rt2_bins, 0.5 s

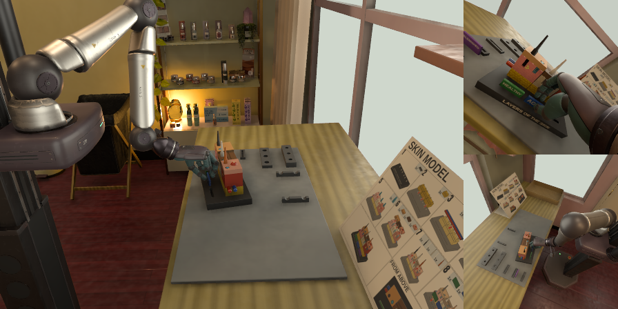R 425 184 59, 36 4 -93, 91 21 36, 11, tips 15 33 124, 24 60 125, 7 59 126, -10 43 56, -22 42 51. Base. Camera 516 -834 615, -1 90 -43, 100 -1 -4

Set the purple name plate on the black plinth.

0 105 175 147 125 148 118 212 128 127 128 128 129 128 128 129 127 128 126 134 128 126 133 128 128 128
